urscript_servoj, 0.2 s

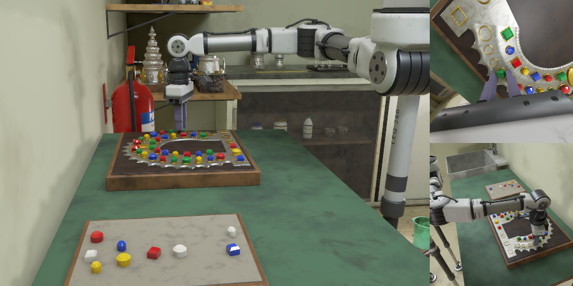R joints 91 95 -94 81 96 -87 14, 618 -458 65, -1 -1 -100, 41 91 -1, 22. Torso joints 594. Base. Camera 743 753 364, -17 -94 -28, -98 18 1
servoj([1.5796, 1.6645, -1.6444, 1.4093, 1.6672, -1.5206, 0.2433])
rq_move(205)
set_torso([0.594])
set_base([0.000, 0.000, 0.0000])

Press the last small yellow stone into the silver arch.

servoj([1.5745, 1.6938, -1.6310, 1.4721, 1.6922, -1.5312, 0.3150])
rq_move(212)
set_torso([0.596])
